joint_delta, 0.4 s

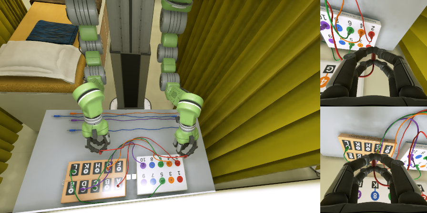R joints -9 1 56 75 122 141 35, 588 -130 182, 38 1 -92, -13 99 -5, 0, tips 18 -4 145, 18 5 146, -18 8 147, -18 -8 147. L joints 0 13 49 69 118 140 43, 633 235 203, 37 14 -92, -22 97 6, 0, tips 18 4 145, 18 -5 146, -18 -8 147, -18 8 147. Torso joints 742. Base. Camera 795 4 851, -51 19 -84, 10 98 16

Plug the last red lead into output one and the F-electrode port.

R435620387469550407656500t500533474i500454458m500451456r500548456 L503653356441608370634500t500467475i500546459m500548458r500452458 B500500500
